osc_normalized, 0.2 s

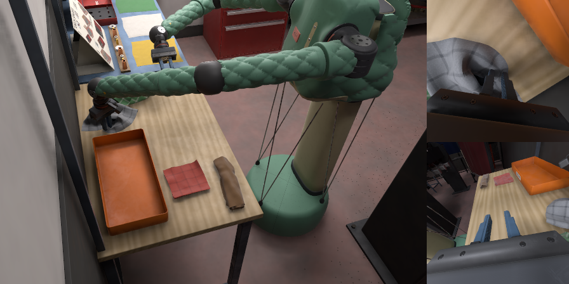R 679 -207 1006, 0 93 -38, 100 0 0, 28. L 989 -73 865, -1 0 -100, 85 53 0, 16. Base. Camera 967 1176 2011, -25 -65 -72, -95 31 5

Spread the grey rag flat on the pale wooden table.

[0.000, 0.000, 0.000, 0.000, 0.000, 0.000, 0.49, 0.016, 0.010, 0.000, 0.002, -0.004, 0.008, 0.78, 0.000, 0.000, 0.000]
